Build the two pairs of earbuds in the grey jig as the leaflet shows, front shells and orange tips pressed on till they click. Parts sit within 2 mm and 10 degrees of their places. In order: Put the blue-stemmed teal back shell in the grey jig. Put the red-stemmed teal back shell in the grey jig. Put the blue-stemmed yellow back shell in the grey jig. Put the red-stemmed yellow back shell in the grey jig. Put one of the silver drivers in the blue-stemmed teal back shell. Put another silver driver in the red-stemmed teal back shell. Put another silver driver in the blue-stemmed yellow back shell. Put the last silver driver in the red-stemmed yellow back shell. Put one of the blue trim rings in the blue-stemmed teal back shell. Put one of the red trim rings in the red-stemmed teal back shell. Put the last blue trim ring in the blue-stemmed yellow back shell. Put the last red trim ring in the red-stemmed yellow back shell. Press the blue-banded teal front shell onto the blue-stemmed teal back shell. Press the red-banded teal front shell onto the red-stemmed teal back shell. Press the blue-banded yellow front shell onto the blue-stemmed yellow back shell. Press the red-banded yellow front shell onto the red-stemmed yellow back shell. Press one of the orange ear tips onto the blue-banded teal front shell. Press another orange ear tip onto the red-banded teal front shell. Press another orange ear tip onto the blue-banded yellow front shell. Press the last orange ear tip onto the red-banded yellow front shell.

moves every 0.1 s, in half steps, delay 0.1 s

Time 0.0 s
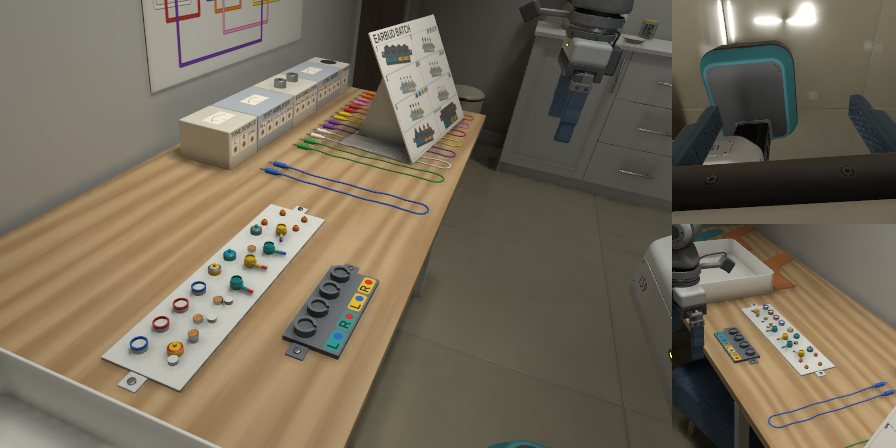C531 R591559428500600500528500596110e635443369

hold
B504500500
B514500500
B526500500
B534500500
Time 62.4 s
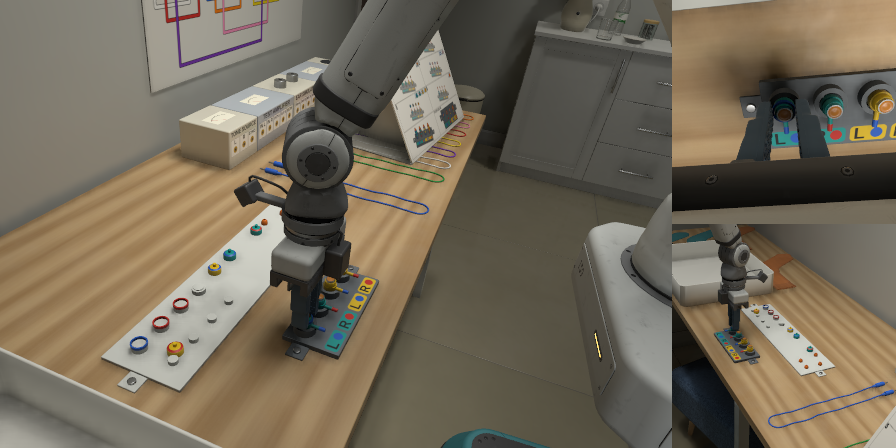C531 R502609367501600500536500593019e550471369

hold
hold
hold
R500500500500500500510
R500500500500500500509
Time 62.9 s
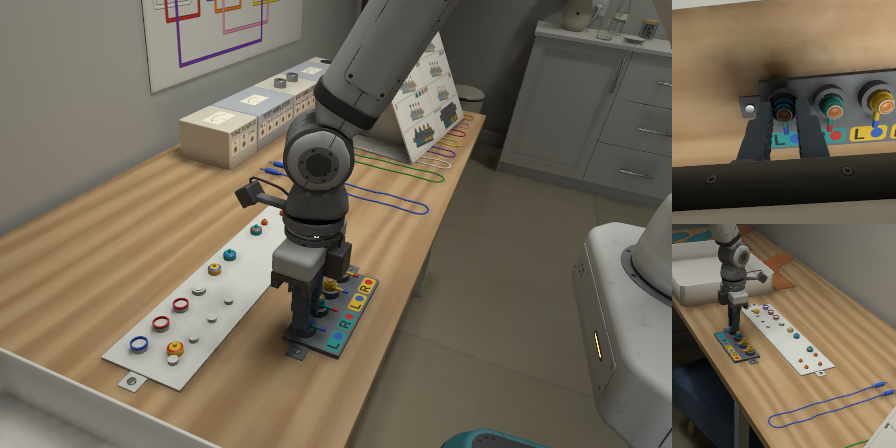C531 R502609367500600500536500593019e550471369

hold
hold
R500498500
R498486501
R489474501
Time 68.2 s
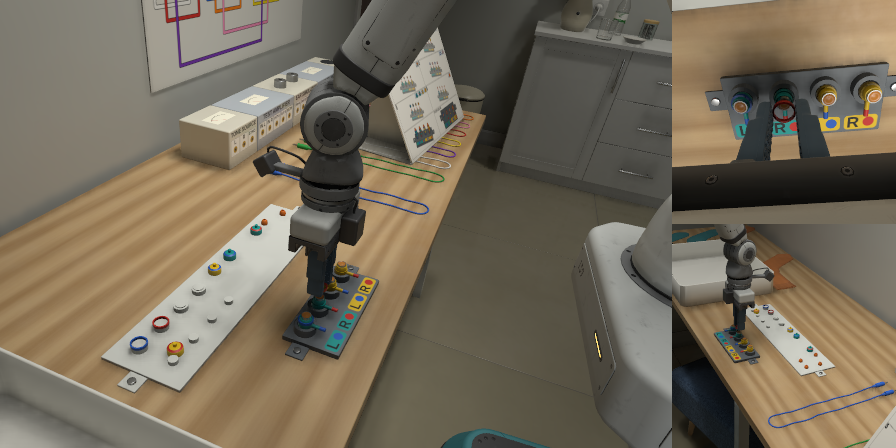C531 R506604377500600500536500593019e555467374

R502518501
R500514500
R500510500
R500510500
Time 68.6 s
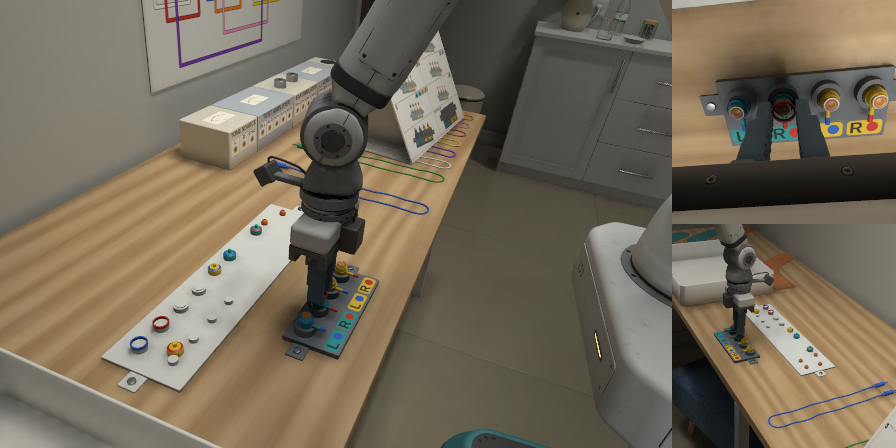C531 R506607377501600500536500593019e552469374

R501510498
R501508498
R500504500
hold
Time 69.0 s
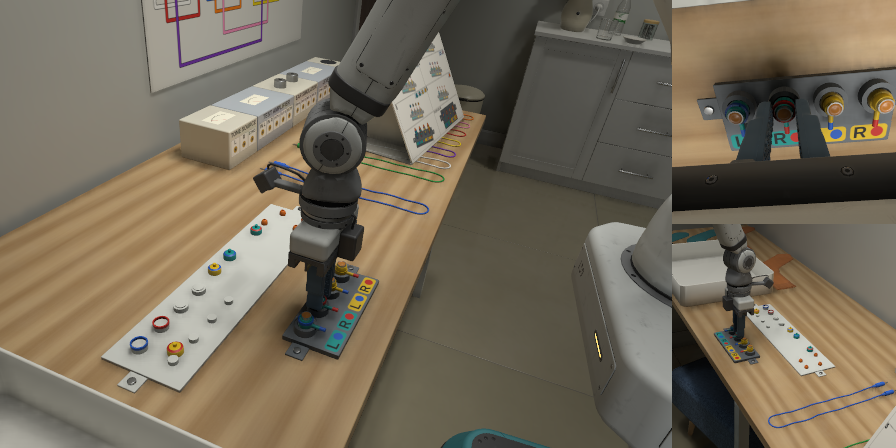C531 R506609377501600500536500593019e551470374

hold
hold
R500498500500500500510
R500498500500500500509
R500500500
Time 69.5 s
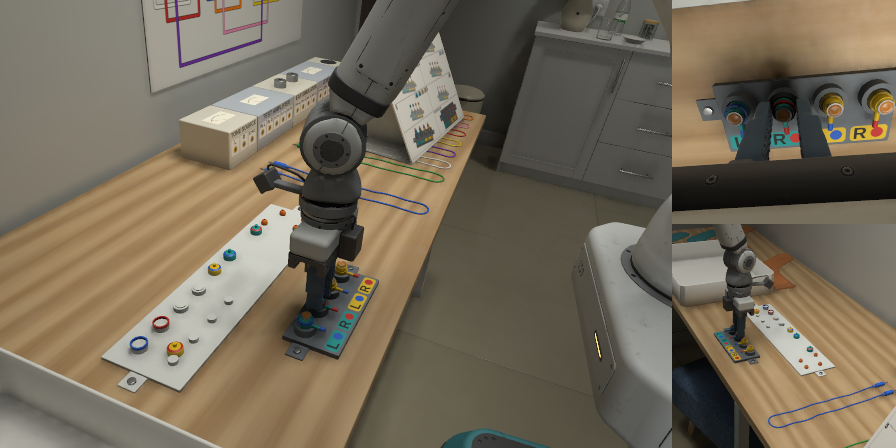C531 R506609377501600500536500593025e551470374

hold
R498492499
R497476497
R476472490
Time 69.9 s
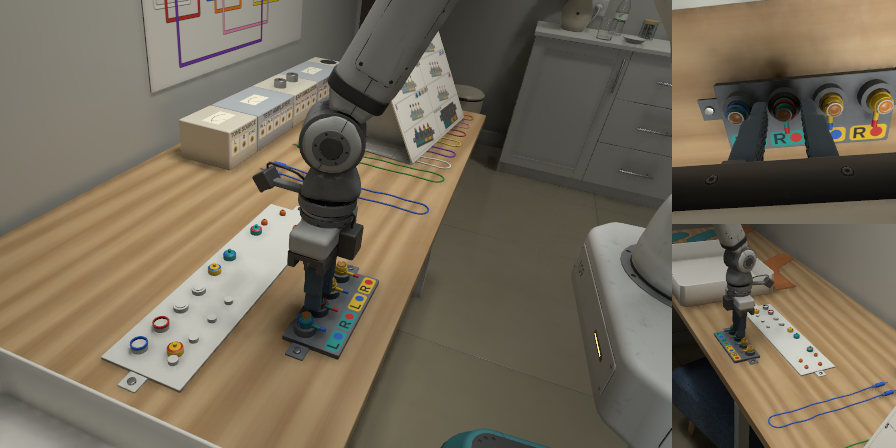C531 R506608377501600500536500593028e552469374

R444478475
R418490464
R407496459
R403498458
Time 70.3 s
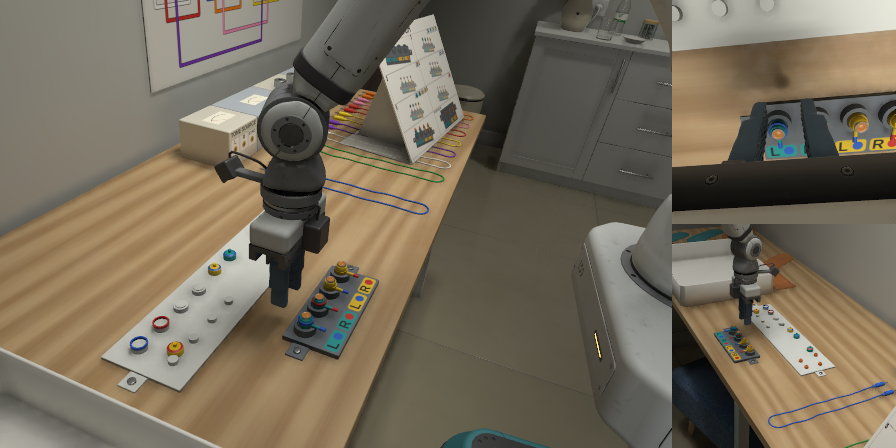C531 R493604371501600500536499593028e550471372

R402500456
R404500456
R404500456
R405502459
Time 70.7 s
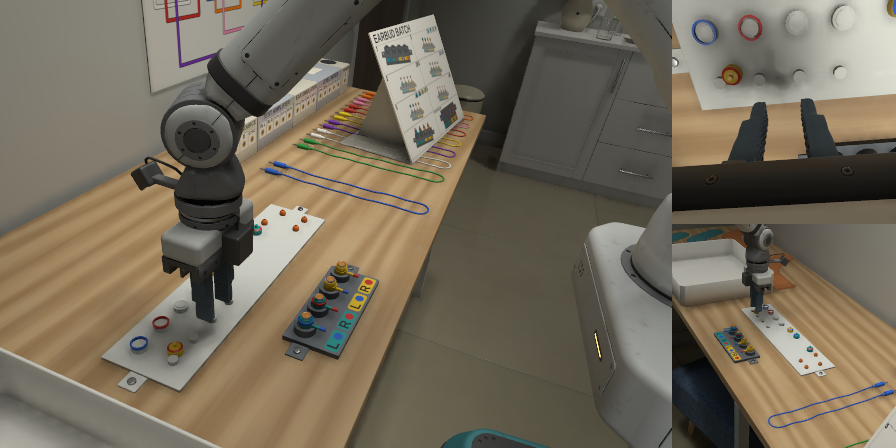C531 R469604361501600501536499593028e538484366

R411506462
R431512470
R459518483
R482518491
